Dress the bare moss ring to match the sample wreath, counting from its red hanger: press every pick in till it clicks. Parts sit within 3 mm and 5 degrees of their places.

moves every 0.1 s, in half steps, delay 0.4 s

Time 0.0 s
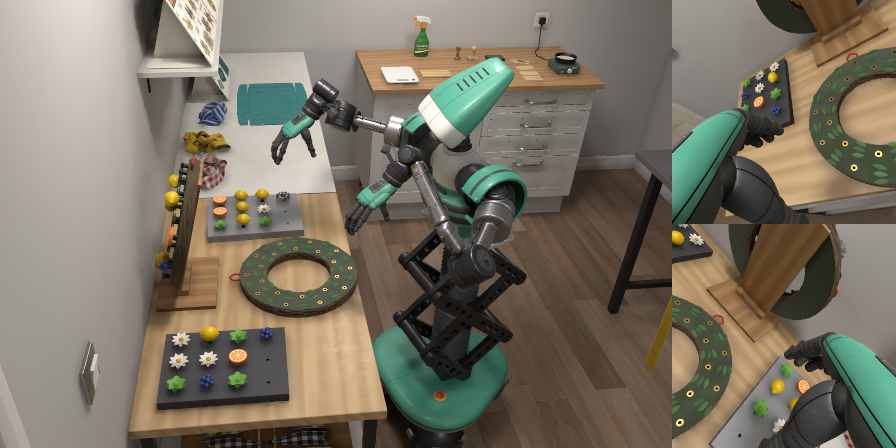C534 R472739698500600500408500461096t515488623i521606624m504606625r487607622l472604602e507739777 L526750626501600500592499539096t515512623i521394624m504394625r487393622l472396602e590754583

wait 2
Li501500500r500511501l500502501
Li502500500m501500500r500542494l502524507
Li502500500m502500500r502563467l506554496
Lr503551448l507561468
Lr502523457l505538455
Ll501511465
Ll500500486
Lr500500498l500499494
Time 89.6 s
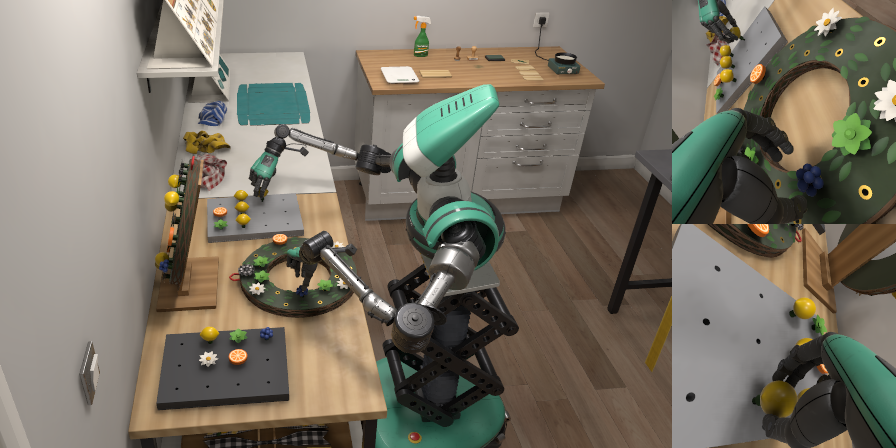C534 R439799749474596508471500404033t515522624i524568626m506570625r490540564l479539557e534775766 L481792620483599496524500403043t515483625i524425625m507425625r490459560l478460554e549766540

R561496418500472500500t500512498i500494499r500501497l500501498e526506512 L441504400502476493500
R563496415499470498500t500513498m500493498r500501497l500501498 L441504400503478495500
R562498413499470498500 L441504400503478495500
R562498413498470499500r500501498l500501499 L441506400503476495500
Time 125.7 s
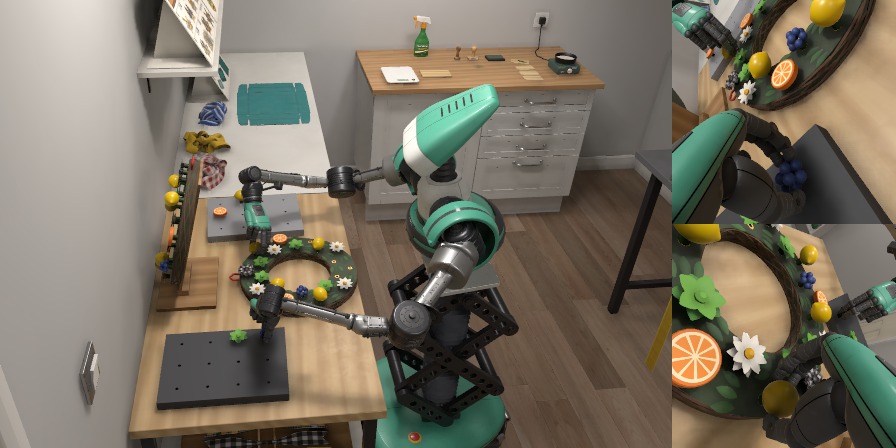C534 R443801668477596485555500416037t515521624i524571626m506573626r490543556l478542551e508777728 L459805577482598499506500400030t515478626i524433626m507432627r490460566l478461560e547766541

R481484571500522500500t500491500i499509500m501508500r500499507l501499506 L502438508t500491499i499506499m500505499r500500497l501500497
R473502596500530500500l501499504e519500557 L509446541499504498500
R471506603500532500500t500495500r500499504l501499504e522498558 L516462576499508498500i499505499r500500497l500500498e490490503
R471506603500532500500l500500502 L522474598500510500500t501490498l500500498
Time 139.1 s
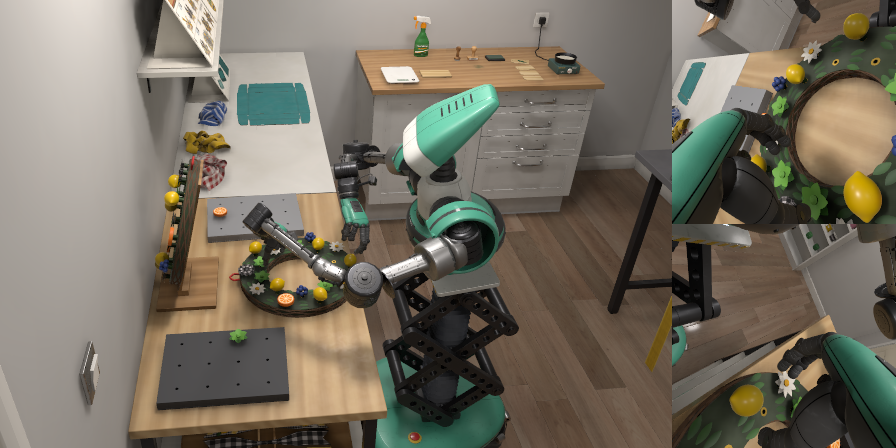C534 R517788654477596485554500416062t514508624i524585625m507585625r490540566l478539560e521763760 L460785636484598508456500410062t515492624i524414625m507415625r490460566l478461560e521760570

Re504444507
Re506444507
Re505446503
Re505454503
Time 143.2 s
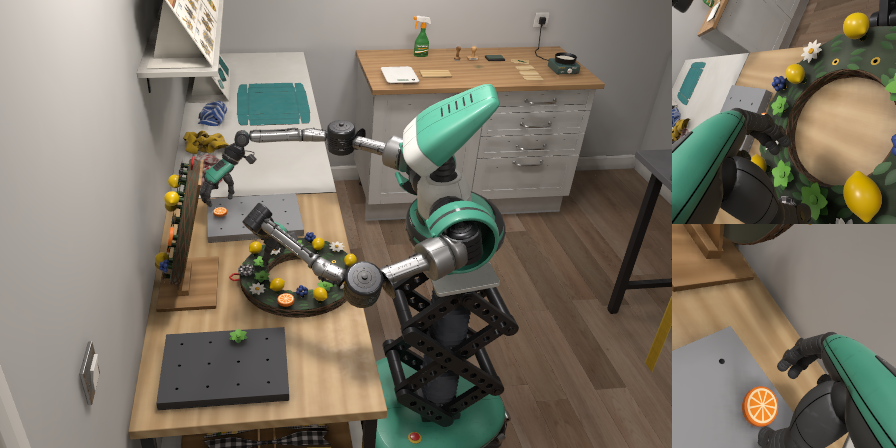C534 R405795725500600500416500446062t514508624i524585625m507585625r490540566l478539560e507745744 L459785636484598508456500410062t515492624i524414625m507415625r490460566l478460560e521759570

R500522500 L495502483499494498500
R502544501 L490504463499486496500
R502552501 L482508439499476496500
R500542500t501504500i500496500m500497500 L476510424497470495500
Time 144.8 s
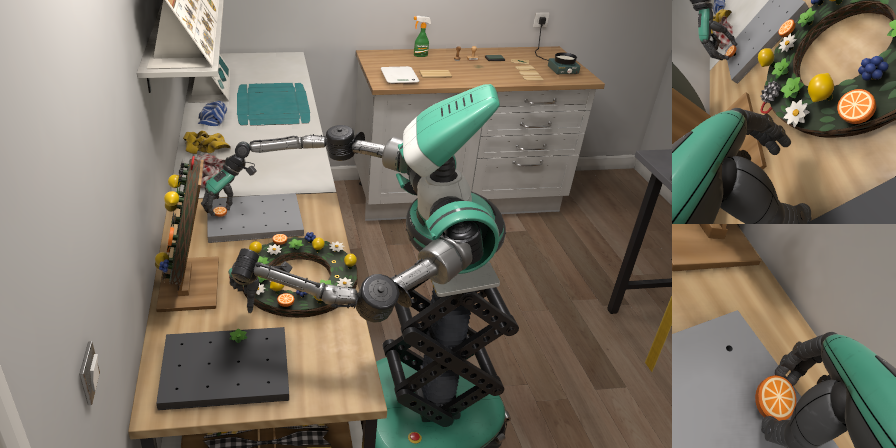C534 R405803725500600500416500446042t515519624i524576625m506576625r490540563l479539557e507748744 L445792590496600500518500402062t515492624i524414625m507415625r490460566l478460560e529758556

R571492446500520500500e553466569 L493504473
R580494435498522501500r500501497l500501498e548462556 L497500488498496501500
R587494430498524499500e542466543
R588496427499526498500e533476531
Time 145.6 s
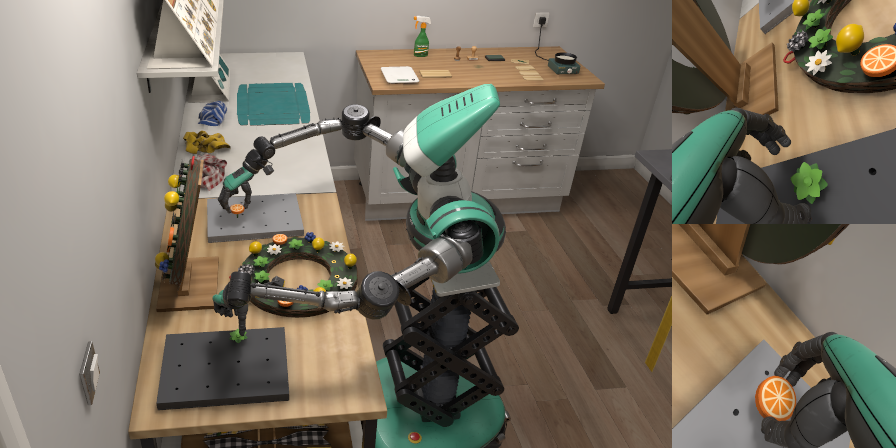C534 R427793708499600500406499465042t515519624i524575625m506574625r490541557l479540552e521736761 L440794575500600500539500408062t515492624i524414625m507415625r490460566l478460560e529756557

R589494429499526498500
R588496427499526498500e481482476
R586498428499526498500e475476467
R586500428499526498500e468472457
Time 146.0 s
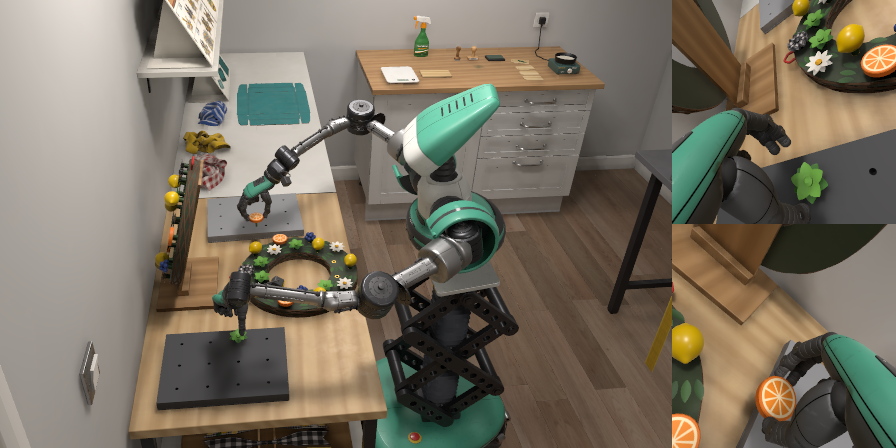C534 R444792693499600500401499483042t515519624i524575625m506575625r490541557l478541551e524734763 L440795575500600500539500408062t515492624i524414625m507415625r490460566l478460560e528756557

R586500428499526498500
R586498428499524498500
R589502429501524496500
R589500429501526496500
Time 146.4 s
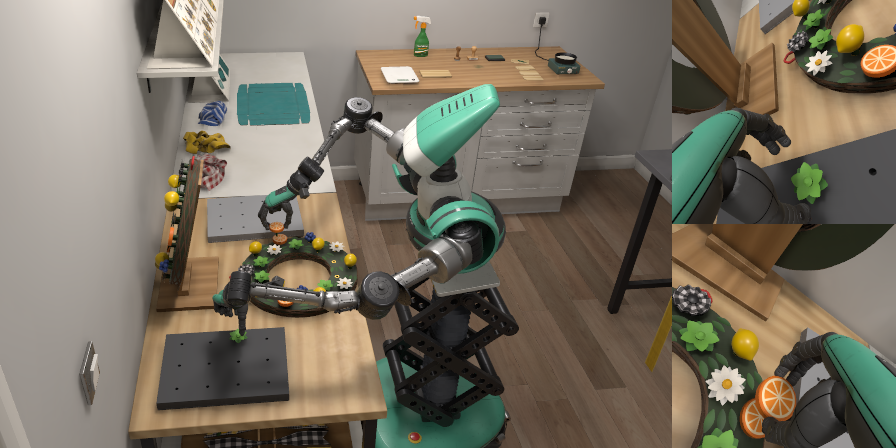C534 R462792679499600500400499502042t515519624i524575625m506575625r490542556l478542551e519729758 L440795575500600500539500408062t515492624i524414625m507415625r490460566l478460560e528757556

R589500429501526498500e458478402
R586502428499526498500e462482394
R586502428499526498500e468488386
R589500429499526498500e477488382
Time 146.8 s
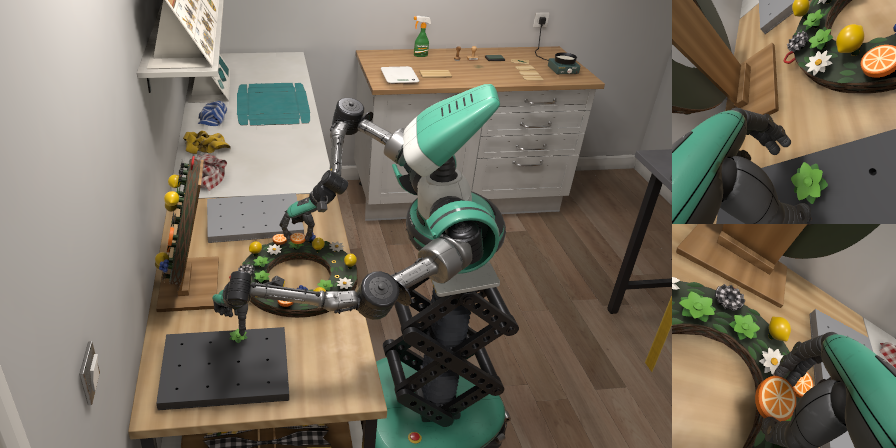C534 R480791664499600500402499520042t515519624i524575625m506575625r490542556l478542551e510725743 L440794575500600500539500408062t515492624i524414625m507415625r490460566l478460560e528757557

R579500438499522498500e494472392
R560500451499516498500e504472414
R536502472499510498500e505484449
R515498488499506498500e502496477
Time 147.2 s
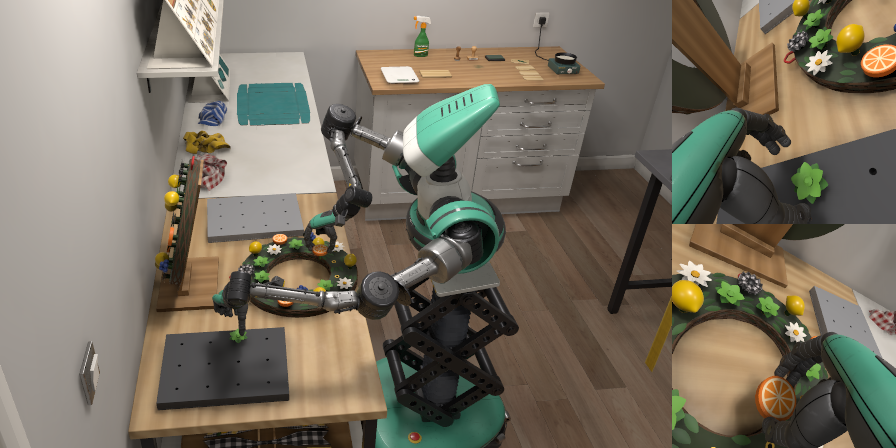C534 R498792650499600500407499538042t515519624i524575625m506574625r490542556l478542551e504722721 L440795575500600500539500408062t515492624i524414625m507415625r490460566l478460560e528757557

Re499502496
hold
hold
R501512502500498500500
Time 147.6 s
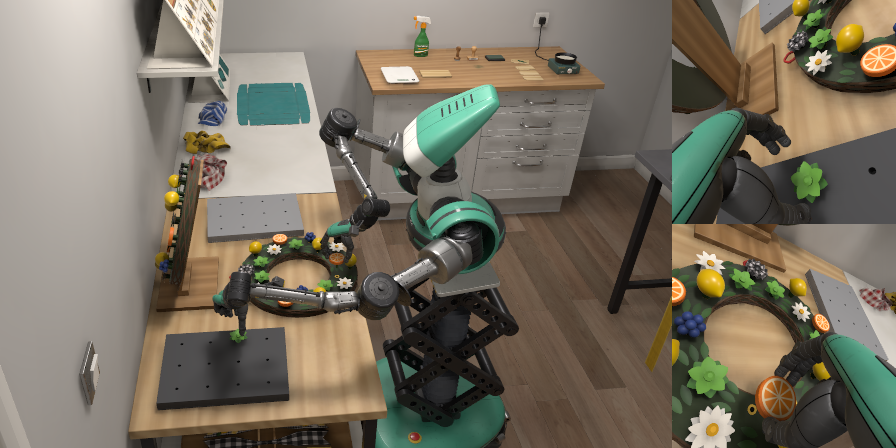C534 R506792643499600500411499546042t515519624i524575625m506574625r490542556l478542551e504718708 L440794574500600500539500408062t515492624i524414625m507415625r490460566l478460560e528757556

R501532504t502512498r500501500
R499540504
R499532502
R499522502
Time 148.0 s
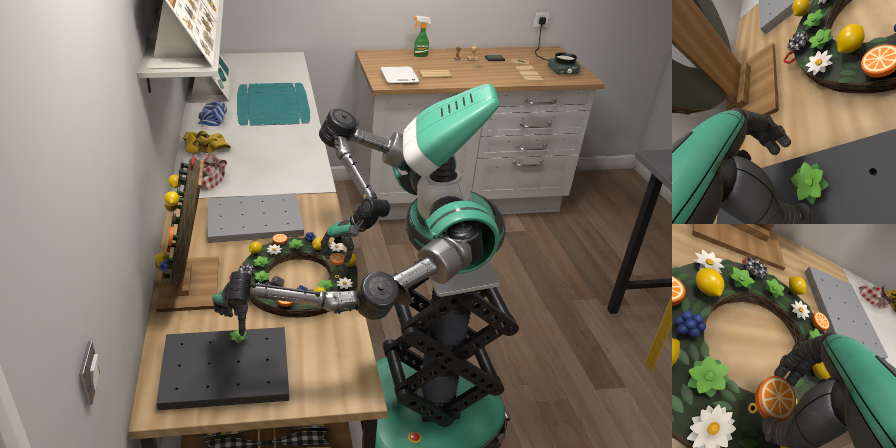C534 R506793643500600500411500545042t515519624i524575625m506574625r490542556l478542551e504719708 L440794575500600500539500408062t515492624i524414625m507415625r490460566l478460560e528757557

R499516504
R499512504
R499508504
R499508504
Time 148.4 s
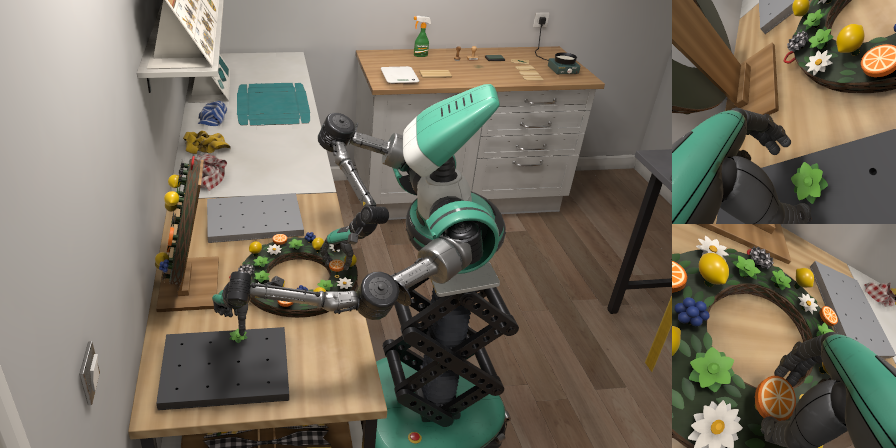C534 R506799644500600500411500545042t515519624i524575625m506574625r490543556l478542551e503722707 L440795575500600500539500408062t515492624i524414625m507415625r490460566l478460560e528757556

R499508502
R498504501
hold
hold
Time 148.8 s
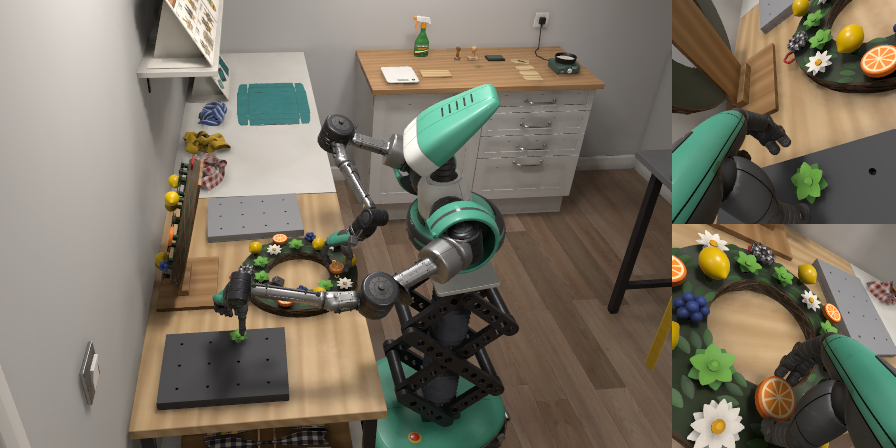C534 R506802644500600500411500545042t515518624i524575625m506574625r490543556l478542551e502723708 L440794575500600500539500408062t515492624i524414625m507415625r490460566l478460560e529757556

R500502500 L500502500
R500510500 L498522501
R501518502 L499542502
R501524502 L499550502
R500524500 L500544500t500497500i500503500m500503500
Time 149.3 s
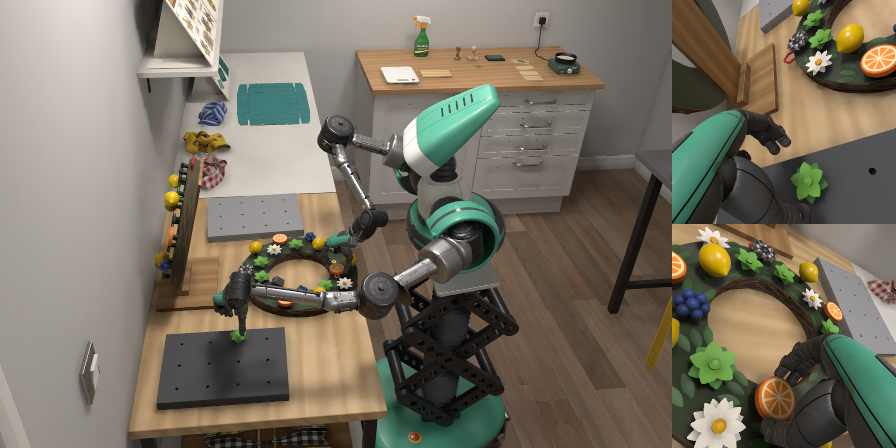C534 R506802644500600500411500545042t515518624i524575625m506574625r490543556l478542551e502724707 L440795575500600500539500408062t515492624i524414625m507415625r490460566l478460560e529757556

R501518502t500512498m500497499 L500530500t500492500i500509500m500508500
Rt500510499i499495499m500498500 L500518500t500488500i500513500m500512500
R501502502t500503500i500498500m500499500 Lt500489500i500512500m500512500
R501494502t500499500i500501500m500501500 Lt500490500i500510500m500510500
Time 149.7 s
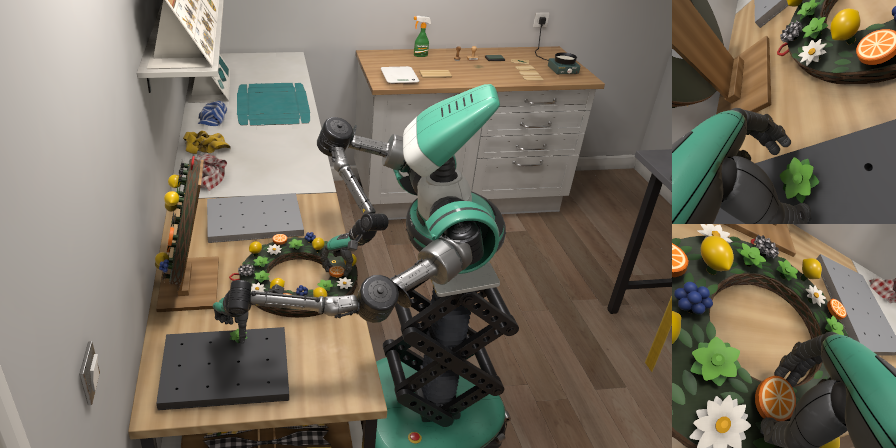C534 R506806644499600500411500545041t516518624i524574625m506573625r490543556l478542551e502725706 L440803575500600500539500408061t515492625i524415625m507415625r490460566l478460560e529760557

Rt500499500i500501500m500502500 Lt500500499i499500500m500501500
R500492500t500499500i500502500m500502500e504488501 L500498500t500494499i499500500m500501499r500500499l501500499
R500480500t500498500i500503500m500503500 L500486500t500489498i499502499m500503498r500500497l501500497
R500462500t500497500i500504500m500504500 L500470500t500488498i499504499
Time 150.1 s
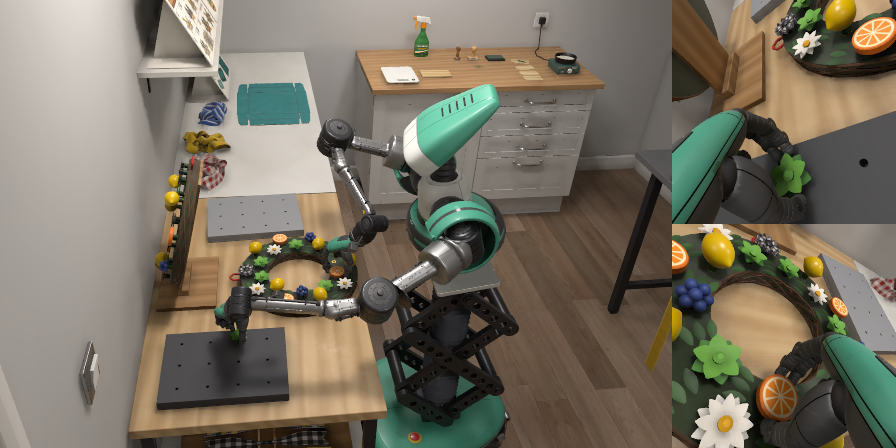C534 R506806644500600500411500545043t516516624i524575625m506573625r490543556l478542551e502726706 L440806575500600500539500408042t515484625i524427626m507426626r490460566l478460560e529761557

R500442500t500497500 L500448500t501488498i499507499m500507498r500500497l501500497
R496430501t499499500i500502500m500503500r500499502l500498504 L501438502r500500497l501500498e498470494
R473430499t499495500i500506500m500507500r500498506l500499503 L501454502l500500498
R443434496r500499504l501498506 L502482499r500500497l500500498
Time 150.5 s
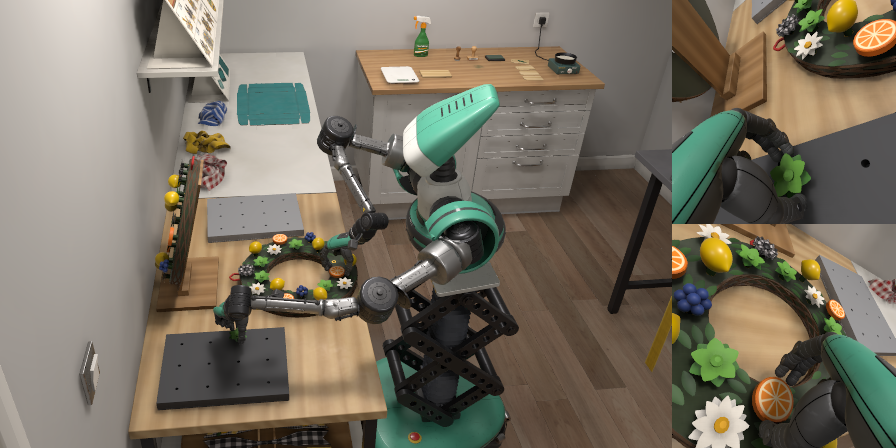C534 R506802644500600500411500545049t516514624i524578625m506577625r490543556l478542551e503723707 L440803575500600500539500408042t515482624i524426625m507425625r490460563l479460557e529760557

R424434495r500499503l501499504 L500498500
R420432494t500499500r500500502l500500503e511478526 Lr500499497l500499498
R420432494l500500502e512476515
R420430494r500500502l500500502
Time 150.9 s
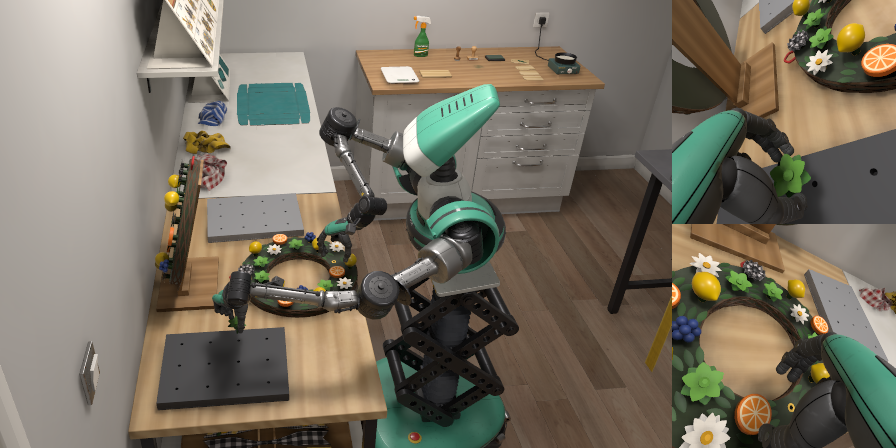C534 R500788644500600500411500545060t515509624i524584625m506584625r490541561l478540555e505718712 L440794575500600500539500408041t516482624i524427626m507425625r490460560l479460555e528756556

R420428494r500500502 Lt500488499i500506499r500499498l500499498
R424432493r500500502
R436444494r500500502
R454460498 Lt500488498r500498499
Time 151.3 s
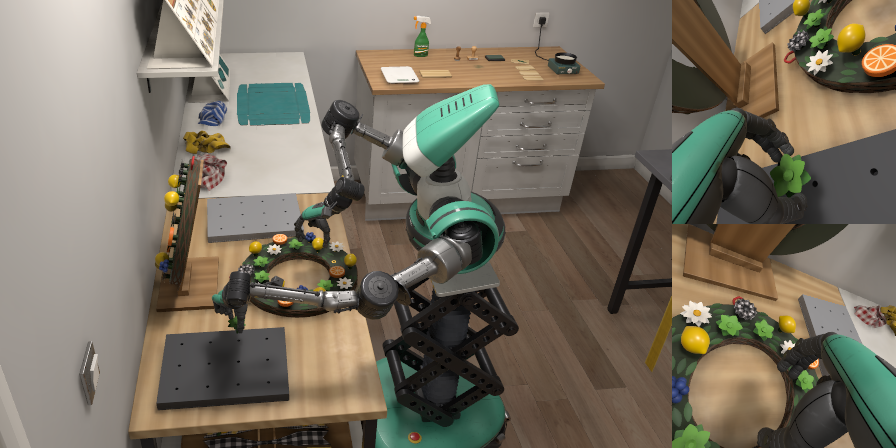C534 R484774643500600500411500545062t515508624i524585625m506585625r490541563l478539558e507714716 L440794575500600500539500408041t516482624i524427626m507425625r490459558l478459553e528756557

R475478498r500499501
hold
hold
hold
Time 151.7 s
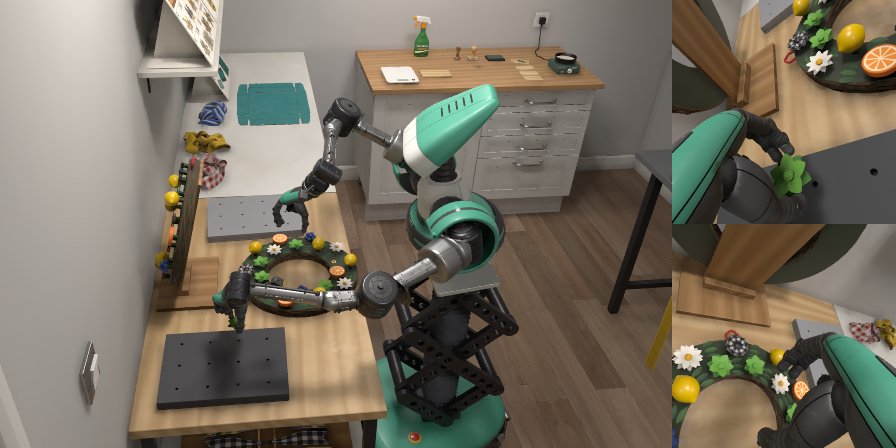C534 R470762642501600500411500545062t515508624i524585625m506585625r490541565l478539559e507712715 L440795575500600500539500408041t515482625i524427626m507425625r490458556l478459551e528756557

hold
Le503484495
Le504474491
Le504472491
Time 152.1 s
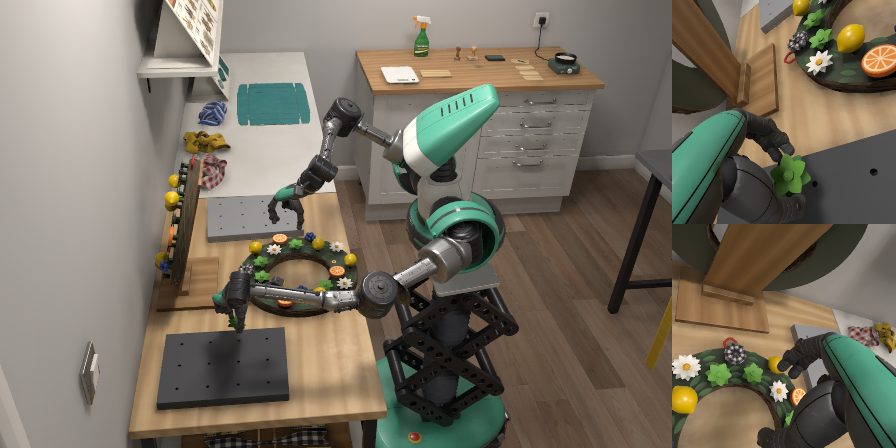C534 R469761642500600500411500545062t515508624i524585625m506585625r490540566l478539559e507712715 L440795575500600500539500408041t515482625i524427626m507425625r490457556l478459551e528756557

Le502476493
Le503472495
L500498500e501472496
Le501474498
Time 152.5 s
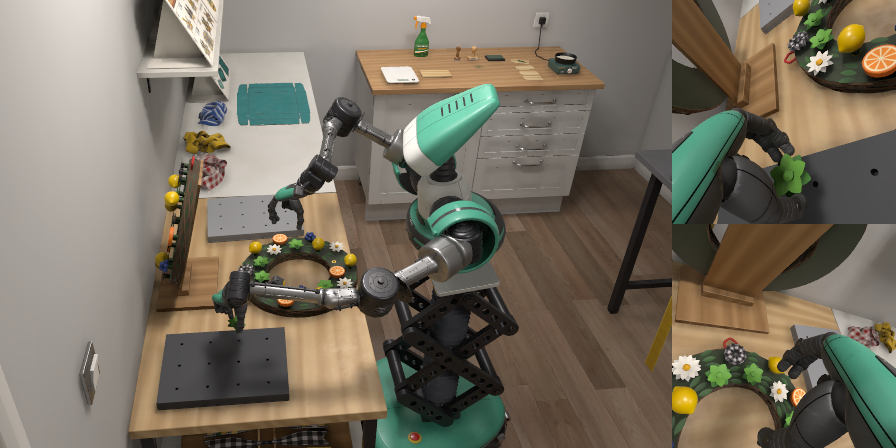C534 R469762642500600500411500545062t515508624i524585625m506585625r490540566l478539559e507712715 L440795575500600499539499408041t515482625i524427626m507425625r490457556l478459551e529752555

hold
Le500488500
L500500500
hold
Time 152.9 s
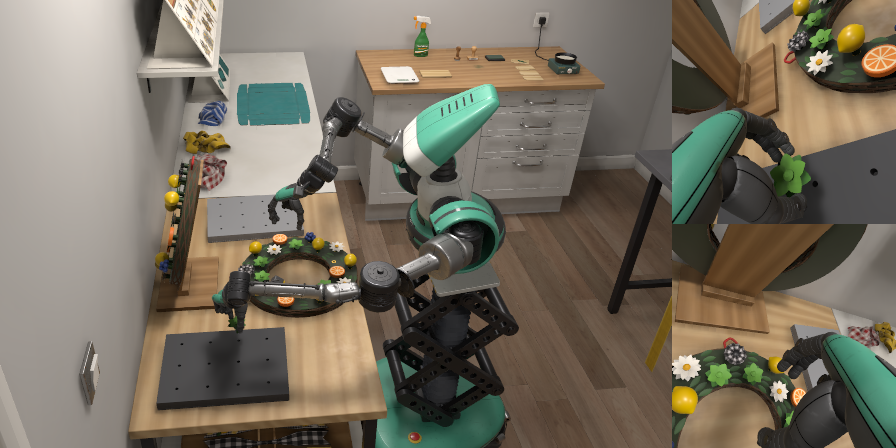C534 R469762642500600500411500545062t515508624i524585625m506585625r490540566l478539559e507712715 L440795575500600499539499408041t515482625i524427626m507425625r490457556l478459551e529747555

hold
L512498482502494501500
L527496460502484501500
R502498499 L545492434502474501500t502488498m499507499
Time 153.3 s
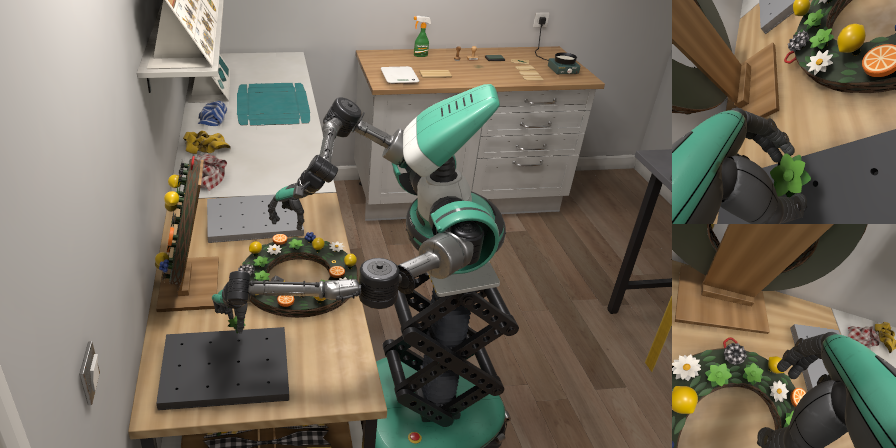C534 R469762642500600500411500545062t515508624i524585625m506585625r490540566l478539559e507712715 L440795575500600500539500408041t515482625i524427626m507425625r490457556l478459551e529745555

L557490425500466500500
L562488430500462500500e589488431
L562488444500462500500e594484442
L560488461502462499500
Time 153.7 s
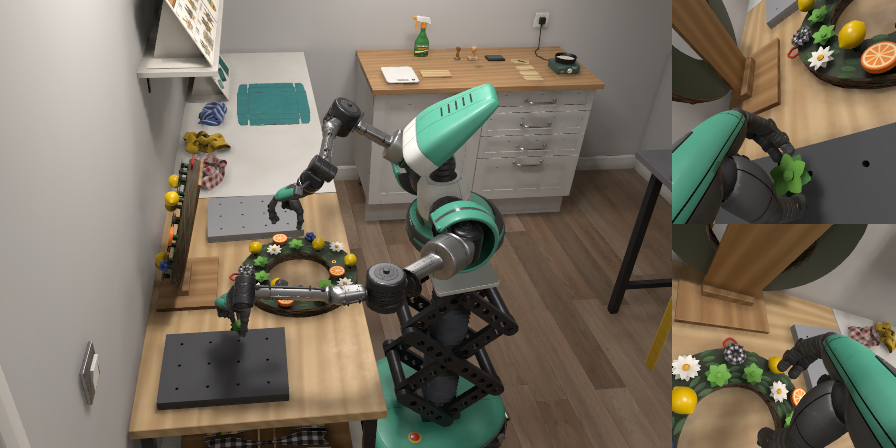C534 R469762642500600500411500545062t515508624i524585625m506585625r490540566l478539559e507712715 L444794568500600501548501412041t515482625i524427626m506425625r490457556l478459551e537745546

L559488474502462499500
L559488489501462498500
L559490505499462498500t499488498
L558488524500462500500
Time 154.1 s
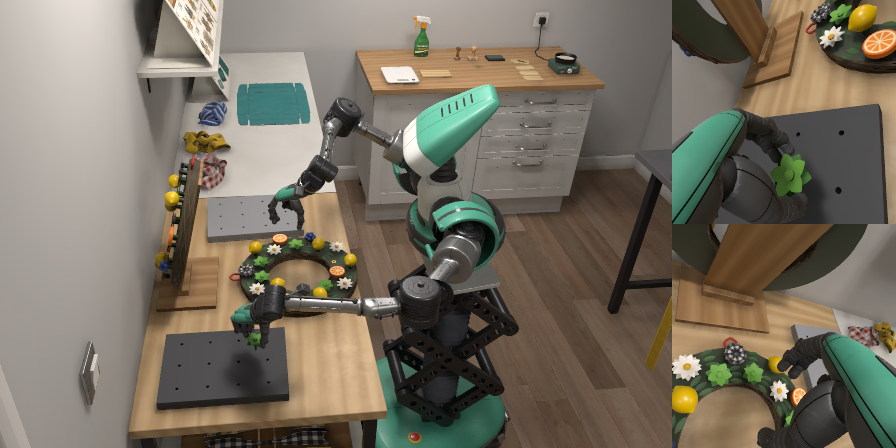C534 R469761642500600500411500545062t515508624i524585625m506585625r490540566l478539559e507712715 L457792555499600500570501429041t516482625i524427626m506426626r490457556l478459551e556743534

L556488541502462499500
L555488558502462499500
L552488573502462499500
L550488588501462498500
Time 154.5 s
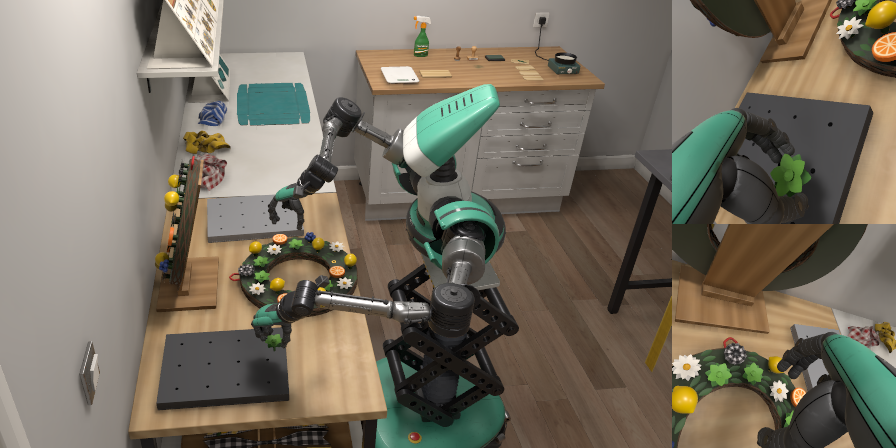C534 R469761642500600500411500545062t515508624i524585625m506585625r490540566l478539559e507712715 L469790556500600500587500451041t516482624i524427626m506426626r490457556l478459551e572743528

L549490599501464498500
L544490604502468499500
L539490608502470499500
L535492609501472498500e435474511
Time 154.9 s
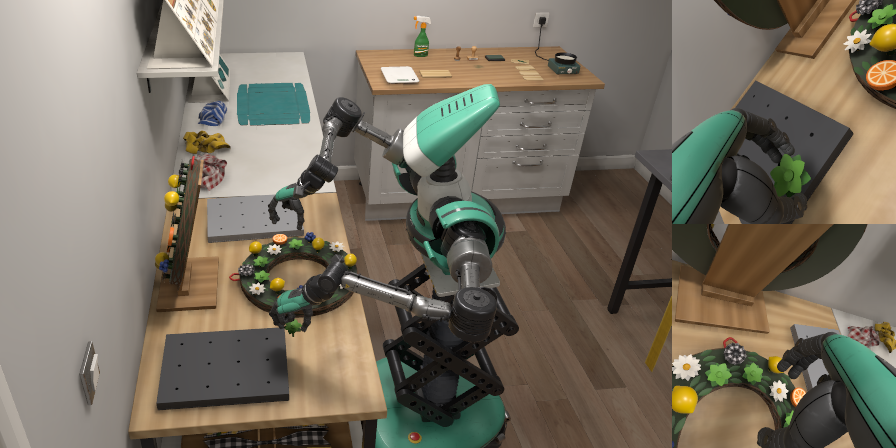C534 R469761642500600500411500545062t515508624i524585625m506585625r490540566l478539559e507712715 L480788569500600500597500476041t515482624i524427626m506426626r490457556l478459551e581744527

L531492610501474498500e418466519
L529492610501476498500e404462529
L528494613502478499500
L526498613500480500500
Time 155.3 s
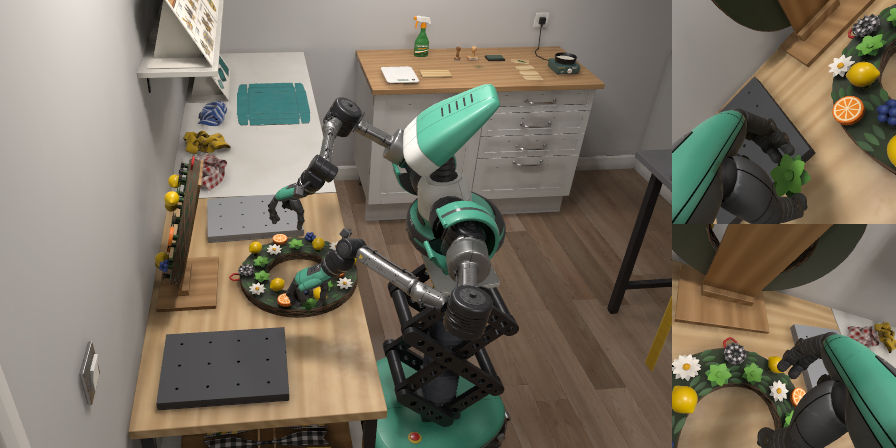C534 R469761642500600500411500545062t515508624i524585625m506585625r490540566l478539559e507712715 L489786591500600501600500498041t515482624i524427626m506426626r490457556l478459551e573742528

L526502613499480498500
L523510612501480498500e383468591
L521516610501482498500e393474603
L521518610502484499500e404480614
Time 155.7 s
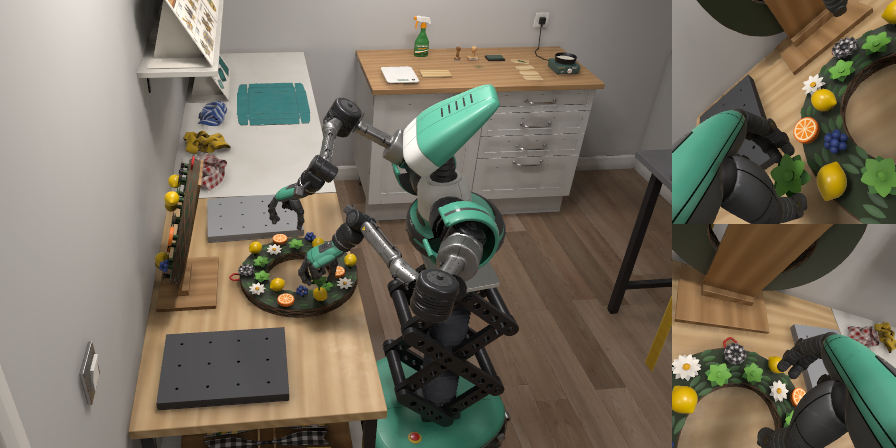C534 R469761642500600500411500545062t515508624i524585625m506585625r490540566l478539559e507712715 L495785613499600500599501514041t515482624i524427626m506426626r490457556l478459551e552734536

L521518612502484499500
L521518612500484500500
L520518608500484500500
L515514589502488499500
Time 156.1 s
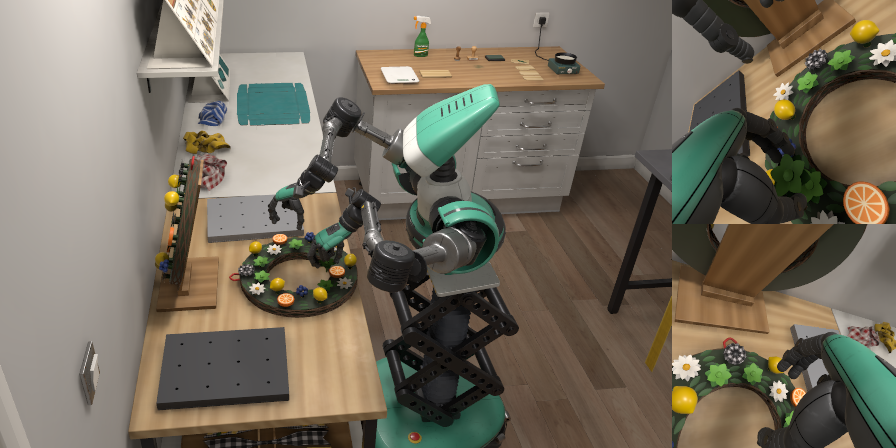C534 R469762642500600500411500545062t515508624i524585625m506585625r490540566l478539559e507712715 L499788636500600500596500527041t515482624i524427626m506426626r490457556l478459551e530729557

L510508563502492499500
L507504533
hold
hold
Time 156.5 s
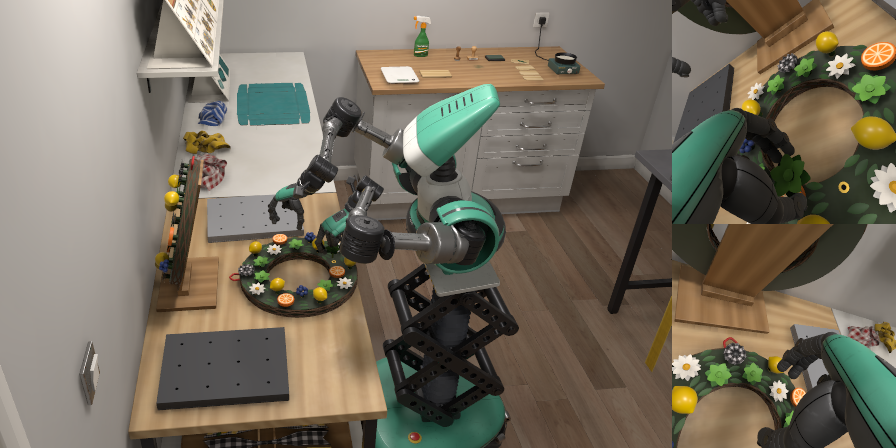C534 R469762642500600500411500545062t515508624i524585625m506585625r490540566l478539559e507712715 L503791657500600500593500537041t515482624i524427626m506426626r490457556l478459551e517730582

Li498507499m501507498
hold
hold
L499520502500498500500e498502509
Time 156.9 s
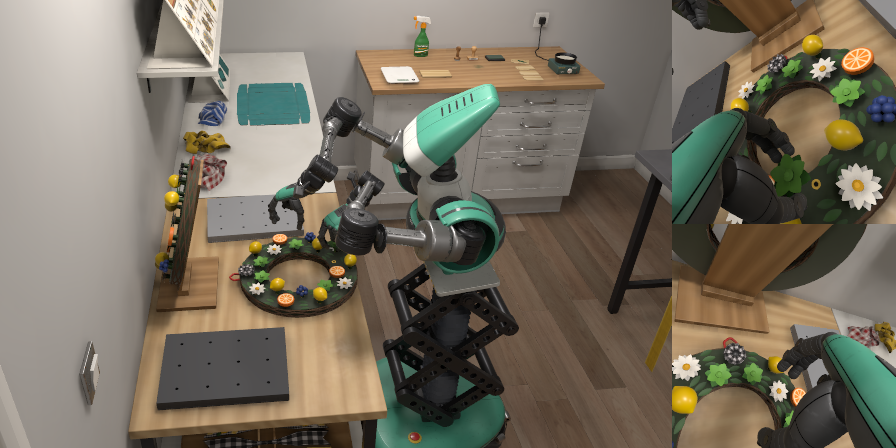C534 R469761642500600500411500545062t515508624i524585625m506585625r490540566l478539559e507712715 L504792661500600501592500539041t515482624i524427626m506426626r490457556l478459551e516731587

L499540504
L501542502
L500528500498500501500
L499518498
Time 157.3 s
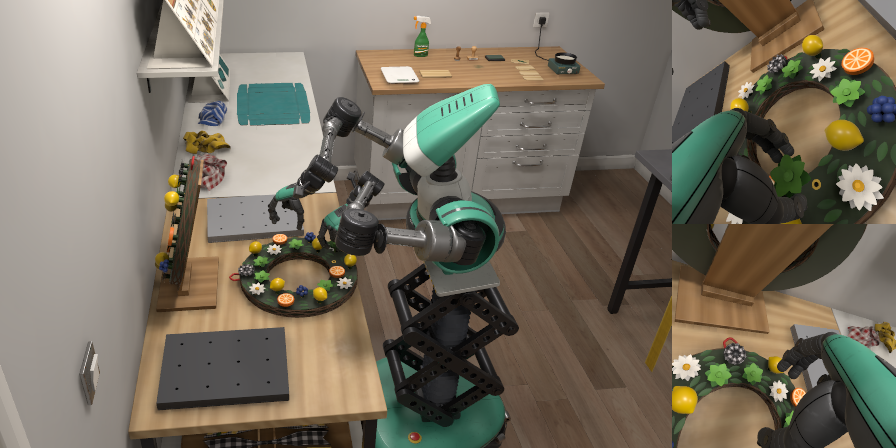C534 R469761642500600500411500545062t515508624i524585625m506585625r490540566l478539559e507712715 L504793661500600501592500539041t515483624i524427626m506426626r490457556l478459551e516731587

L501514496
L501510496
L499508496
L498506499
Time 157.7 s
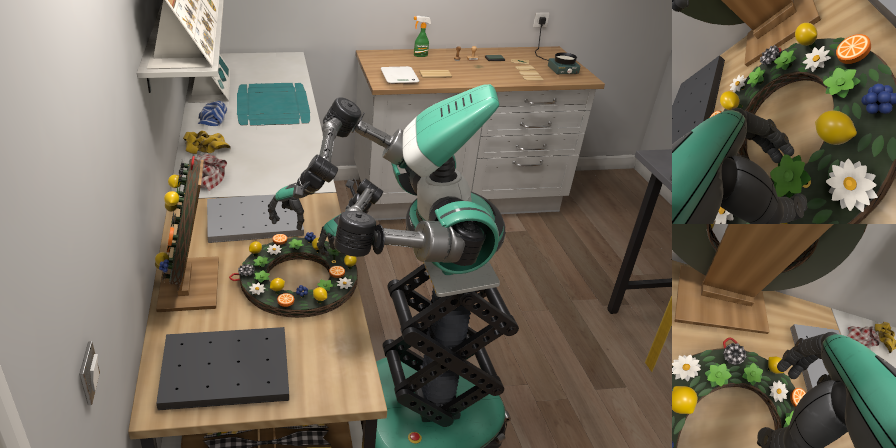C534 R469761642500600500411500545062t515508624i524585625m506585625r490540566l478539559e507712715 L504800662500600500592500539041t515483624i524427626m506426626r490457556l478459551e515734589

L500506500
hold
hold
hold
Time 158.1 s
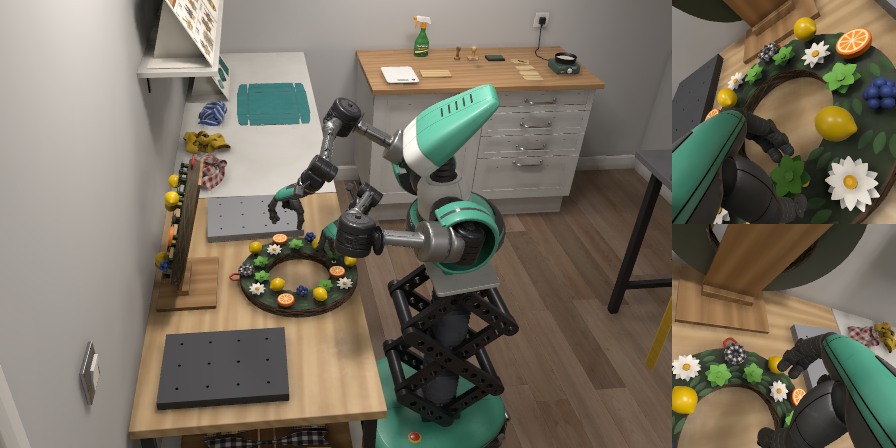C534 R469761642500600500411500545062t515508624i524585625m506585625r490540566l478539559e507712715 L503802661500600500592500539041t515483624i523427626m507426626r490457556l478459551e515734588

L502508499
L502518501
L501526502
L500524500
L502516499
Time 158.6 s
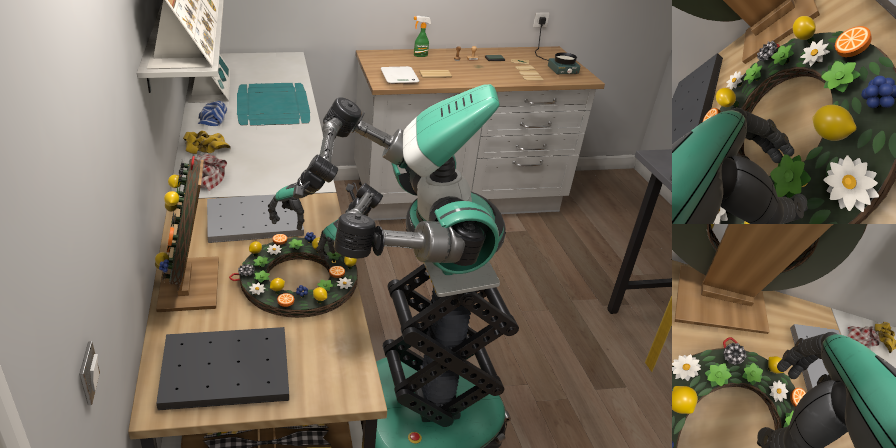C534 R469761642500600500411500545062t515508624i524585625m506585625r490540566l478539559e507712715 L503802661500600500592500539041t515483624i523428626m507426626r490457556l478459551e515735589

L501512498t500491499i500504499m500504499
L501504498t500497500i500501500m500501500
L501498498t500501500i500499500m500500501
L502496499t500501500m500499500
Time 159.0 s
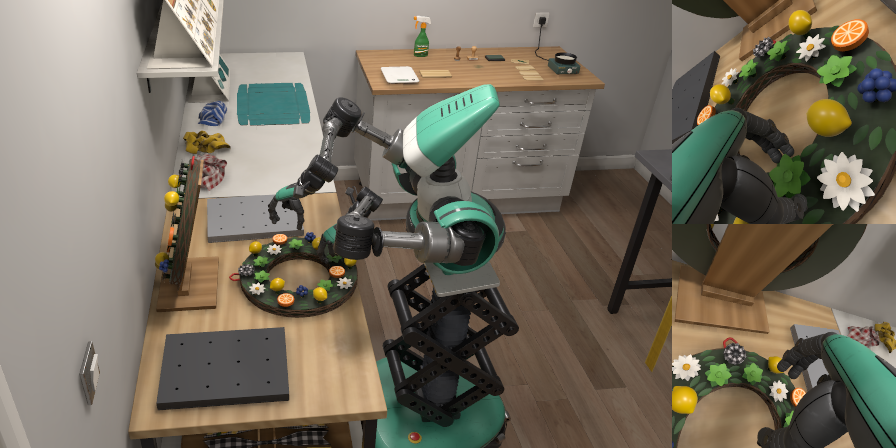C534 R469761642500600500411500545062t515508624i524585625m506585625r490540566l478539559e507712715 L503806661499600500592501539041t515483624i523428626m506427625r490457556l478459551e515737589

L502494499t500502500i499498500m500498500
L502480499t500502500i499498500m500498500e503482495
L500462500t500504500i499496500m500496500
L500442500t500502500i500497500m500497500
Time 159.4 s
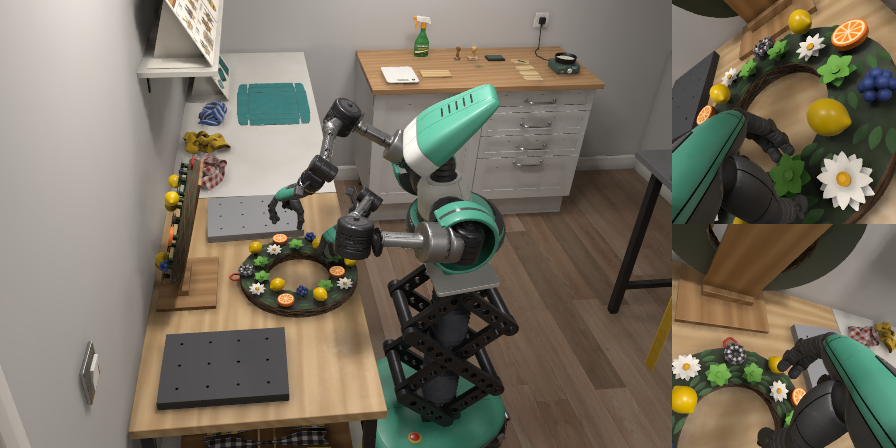C534 R469762642500600500411500545062t515508624i524585625m506585625r490540566l478539559e507712715 L503805661500600500592500539043t515484624i524426626m507425626r490457556l478459551e515737589

L500430500i500496500m500497500r500502504l500501503
L500422500t500504500i501492500m500493500e514442492
L500424500t500501500i501497500m500497500r500502507l501502506e519434495
L500434500t500506500i500493500m500493500e517448495
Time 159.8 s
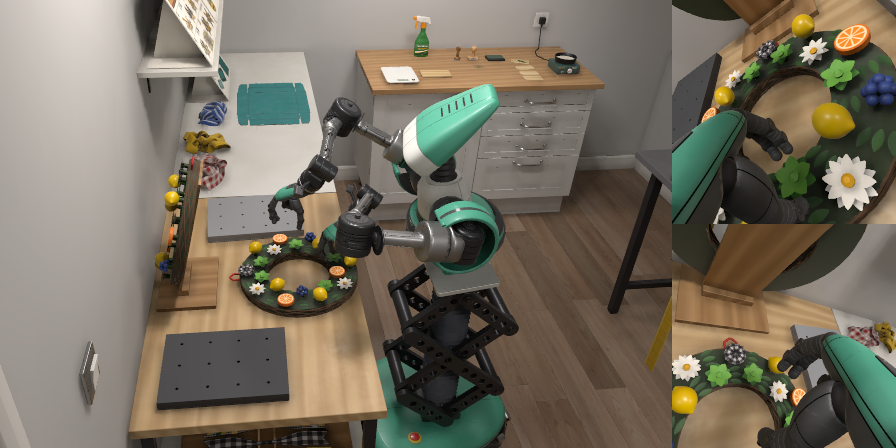C534 R469761642500600500411500545062t515508624i524585625m506585625r490540566l478539559e507712715 L504800661500600500592500539050t515487624i523423626m507422626r490457556l478459551e516733588

L500450500t500510500i500490500m500490500l500500503e515460494
L502474499t500512500i500488500m500488500r500500502l500500502e509476496
Lr500500502l500500502
hold
